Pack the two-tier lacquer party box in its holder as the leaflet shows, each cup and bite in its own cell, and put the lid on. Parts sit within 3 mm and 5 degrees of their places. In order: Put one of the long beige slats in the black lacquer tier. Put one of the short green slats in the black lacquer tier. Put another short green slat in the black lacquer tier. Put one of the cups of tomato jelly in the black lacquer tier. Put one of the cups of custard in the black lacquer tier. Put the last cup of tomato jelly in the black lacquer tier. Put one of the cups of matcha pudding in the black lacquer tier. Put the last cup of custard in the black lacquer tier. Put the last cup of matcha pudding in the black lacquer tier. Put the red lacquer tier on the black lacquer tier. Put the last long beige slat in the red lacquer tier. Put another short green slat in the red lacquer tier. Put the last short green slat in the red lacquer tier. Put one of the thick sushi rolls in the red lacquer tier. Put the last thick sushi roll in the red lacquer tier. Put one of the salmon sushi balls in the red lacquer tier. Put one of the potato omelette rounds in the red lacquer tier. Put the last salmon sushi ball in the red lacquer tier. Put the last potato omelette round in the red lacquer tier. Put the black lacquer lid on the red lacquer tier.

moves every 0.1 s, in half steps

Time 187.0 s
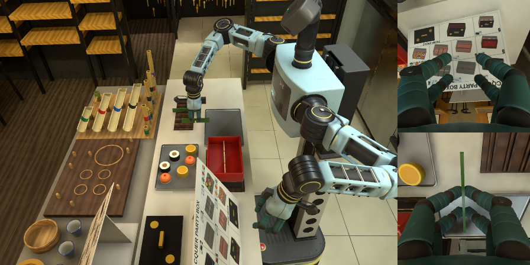C543 R486746538499600501502499600000t518492630i519506631m481507630r481493631e521668602 L537695371467594508477500403034t519525631i519475631m481475631r481525631e626669382

R567460361
R567462361e438482404
R567462361
R567462361
R567460361
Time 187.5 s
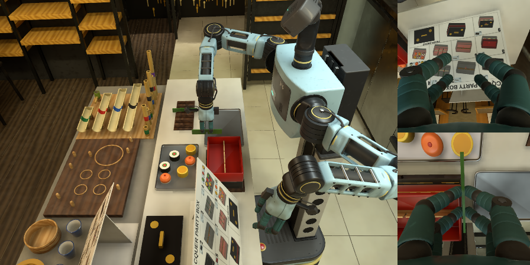C543 R500738509500600501502499600000t518492630i519506631m481507630r481493631e509665582 L537695371467594508477500403034t519525631i519475631m481475631r481525631e626669382

R568460363
R568460363
R566468366
R557500384
R546536411
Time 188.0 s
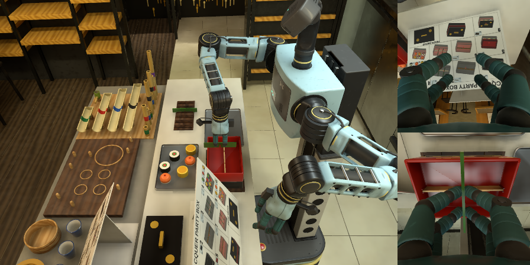C543 R513731480500600501502499600000t518492630i519506631m481507630r481493631e504663555 L537695370467594508477500403034t519525631i519475631m481475631r481525631e626669382

R528556449
R513552477
R504534495
hold
hold
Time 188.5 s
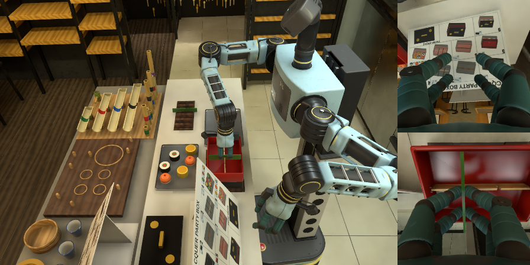C543 R516740474500600501502499600000t518492630i519506631m481507630r481493631e504668547 L537695371467594508477500403034t519525631i519475631m481475631r481525631e626669382

hold
hold
hold
hold
R501500506
hold
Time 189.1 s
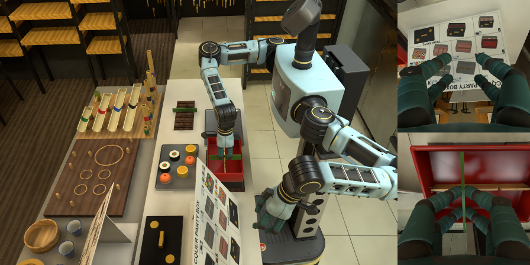C543 R516740474500600500502500600000t518492630i519506631m481507630r481493631e504668547 L537695371467594508477500403034t519525631i519475631m481475631r481525631e626669382

hold
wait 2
R501504502502502499500
R501508502504504498500
R501520502
R501528502
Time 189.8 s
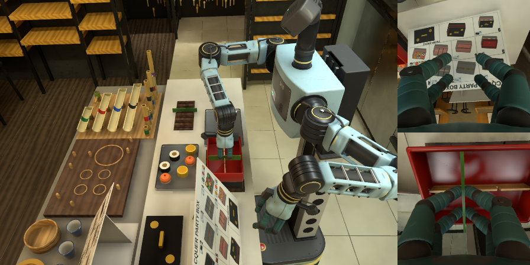C543 R516742474501600502504498600000t518492630i519506631m481507630r481493631e504669547 L537695371467594508477500403034t519525631i519475631m481475631r481525631e626669382

R501536502
R501538502
R501538502
R502536504
R502530504
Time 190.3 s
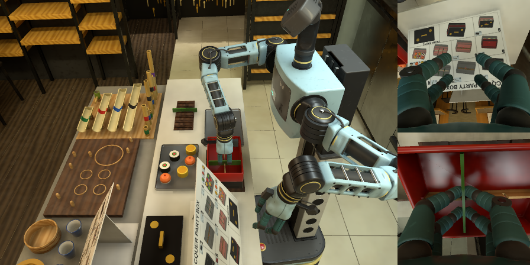C543 R516749474501600502504498600000t518492630i519506631m481507630r481493631e504673546 L537695371467594508477500403034t519525631i519475631m481475631r481525631e626669382

R502524504
R503516501e501502493
Le500496500
hold
hold
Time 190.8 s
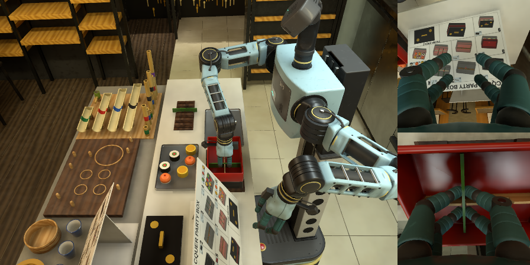C543 R516753474501600502504498600000t518493630i519507631m481507630r481493631e504673545 L537695371467594508477500403034t519525631i519475631m481475631r481525631e626669382

hold
Rt500513493
R501500502t500507497i500487494m500488494r500513494
Rt500501500i500501500m500501500r500501500
R501498502t500498500i500502500m500502500r500498500
Rt500496500i500504500m500504500r500496500
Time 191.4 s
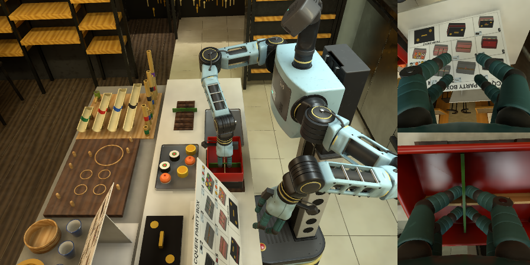C543 R516753474501600502504498600002t518491630i519509631m481510631r481492631e504673545 L537695371467594508477500403034t519525631i519475631m481475631r481525631e626668382

R502490504t500489500i500511500m500510500r500488500
R502476504t500488501i500512500m500511500r500487500
R501448506t500493501i500509500m500508500r500491500
R498414510
R487402536i500501500r500499500
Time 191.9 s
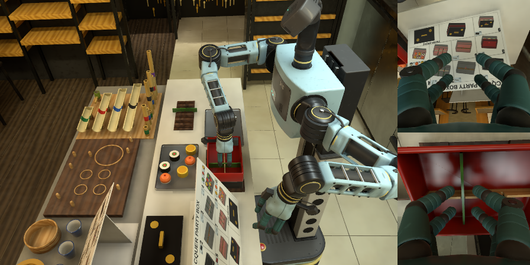C543 R516746474501600502504498600025t518480631i519521631m481520631r481480631e504670547 L537695371467594508477500403034t519525631i519475631m481475631r481525631e626668382

R470418577
R453454617
R443490641500500500500
R439516651
R438530654
